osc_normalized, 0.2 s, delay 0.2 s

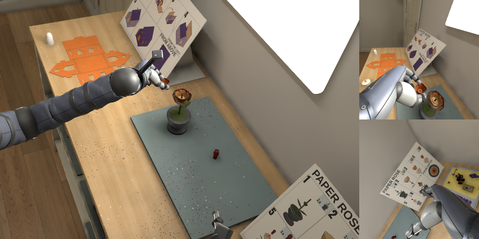R 537 -181 288, 71 56 -42, 39 -81 -44, 96, tips 15 -12 123, 21 106 124, 4 106 125, -13 107 122, -28 104 102. L 679 347 208, 70 -13 -71, -18 -98 0, 14, tips 15 -27 125, 15 -68 126, 6 -44 72, -10 -41 64, -21 -39 58. Base. Camera 176 -399 1034, 42 53 -74, 85 -52 10

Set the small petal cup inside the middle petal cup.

[0.000, 0.000, 0.000, 0.000, 0.000, 0.000, -1.00, 0.000, 0.000, 0.000, 0.000, 0.000, 0.000, 0.000, 0.000, 0.000, 0.000, 0.000, 0.000, 0.000, 0.000, 0.000, 0.080, -0.063, -0.007, 0.000, 0.000, 0.000, 1.00, 0.000, 0.000, 0.000, 0.000, 0.000, 0.000, 0.000, 0.000, 0.000, 0.000, 0.000, 0.000, 0.000, 0.000, 0.000, 0.000, 0.000, 0.000]
